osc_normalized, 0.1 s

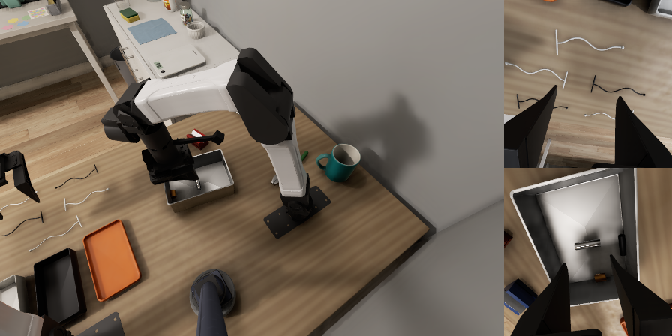R 288 -101 88, -2 -5 -100, -97 23 1, 54. L 396 295 117, 1 0 -100, 0 100 0, 75. Camera -101 -39 633, 47 -30 -83, -55 -84 0

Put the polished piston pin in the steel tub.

[-0.003, -0.003, 0.040, -0.004, 0.004, 0.000, -0.43, 0.000, 0.000, 0.000, 0.000, 0.000, 0.000, -1.00]
